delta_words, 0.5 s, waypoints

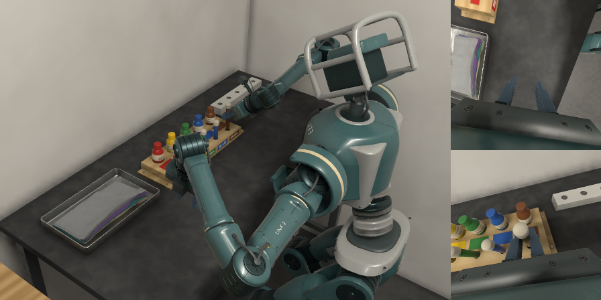R 40 939 1515, -62 65 44, 57 -1 82, 15. L -63 860 975, -4 96 26, 82 18 -54, 38. Base. Camera 1031, 2 58 81, 100 -4 0

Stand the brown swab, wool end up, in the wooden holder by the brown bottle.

R down 6 near 1 tipaway 0 close 3 B500500500
